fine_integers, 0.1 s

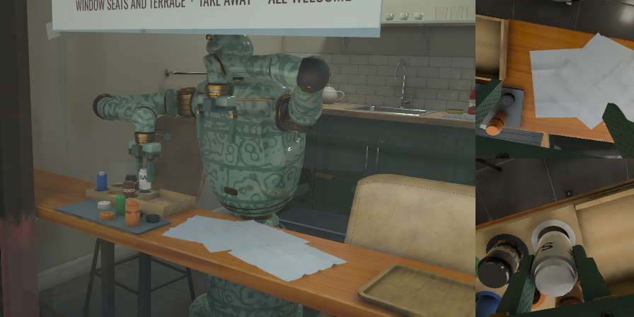R 390 -192 79, 0 0 -100, 0 100 0, 39. L 394 120 254, 0 0 -100, 0 100 0, 110. Base. Camera 1525 1072 474, -78 -60 -19, -61 79 4
39008,-19226,7872,12,-31410,48,3895,39434,11999,25419,-1,-31404,2,11000,0,0,0

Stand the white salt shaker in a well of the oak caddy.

38928,-19289,6621,12,-31417,41,23,39411,11980,25424,-1,-31410,-1,11000,19,15,0
